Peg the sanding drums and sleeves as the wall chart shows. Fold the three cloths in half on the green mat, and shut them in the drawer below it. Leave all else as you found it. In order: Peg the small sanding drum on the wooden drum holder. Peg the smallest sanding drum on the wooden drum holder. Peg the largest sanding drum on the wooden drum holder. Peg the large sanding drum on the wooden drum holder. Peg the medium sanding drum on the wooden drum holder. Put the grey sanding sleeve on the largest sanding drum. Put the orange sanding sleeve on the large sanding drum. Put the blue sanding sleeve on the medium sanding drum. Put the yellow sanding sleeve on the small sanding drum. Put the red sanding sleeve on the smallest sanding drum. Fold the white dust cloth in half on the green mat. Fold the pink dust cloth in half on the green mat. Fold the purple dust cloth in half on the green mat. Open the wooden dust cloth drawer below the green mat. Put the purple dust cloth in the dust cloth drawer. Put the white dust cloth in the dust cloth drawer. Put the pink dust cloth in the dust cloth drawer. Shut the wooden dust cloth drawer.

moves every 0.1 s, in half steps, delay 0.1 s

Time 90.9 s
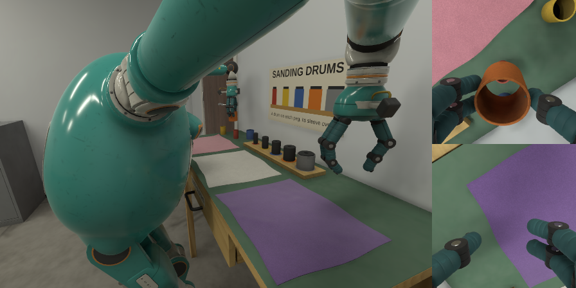C516 R568540340500600500400500509044t500469645i512530647m488530647e521476282 L525541526501600500537500593042t500530645i512471646m488471646e449481534

L538500411498506501500e550494487
L538500411498506501500
L539500413500506500500
L538502411500506500500
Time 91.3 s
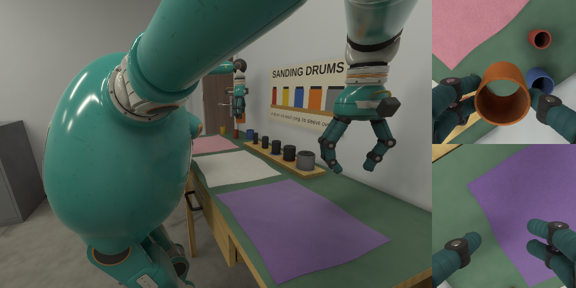C516 R568540340500600500400500509044t500469645i512530647m488530647e521475282 L534541507500600500542500591042t500530645i512471646m488471646e460480531

L538498411498506501500
L539498413498506501500
L537500414499506498500
L536500412499506498500
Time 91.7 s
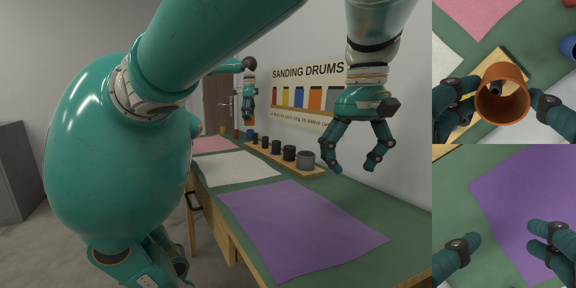C516 R568540340500600500400500509044t500469645i512530647m488530647e521475282 L542541488500600499546501589042t500530645i512471646m488471646e474481525

L538500411498506501500e565496456
L538500411498506501500
L538500411500506500500
L539496413499508498500
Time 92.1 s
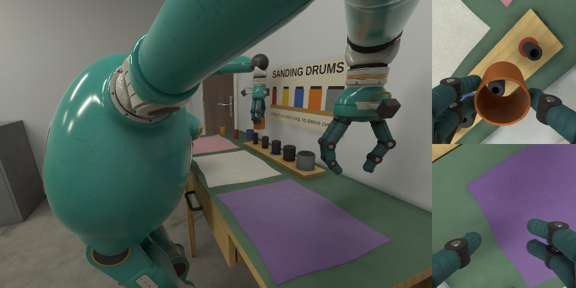C516 R568541340500600500400500509044t500469645i512530647m488530647e521476282 L550541468500600499550501587042t500530645i512471646m488471646e488481516

L537500414
L537500414499506498500
L538500411500506500500
L538500411500506500500
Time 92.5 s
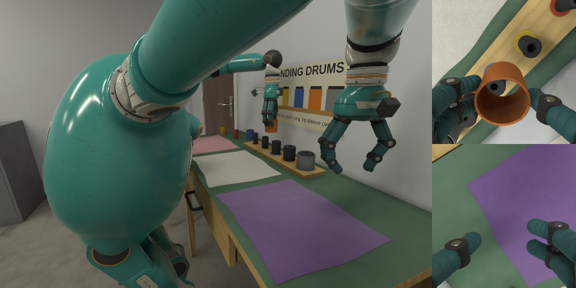C516 R568540340500600500400500509044t500469645i512530647m488530647e521476282 L558541449500600499554501584042t500530645i512471646m488471646e501481502

L534502418499506498500
L530506428498506499500
L526512441
L519518456
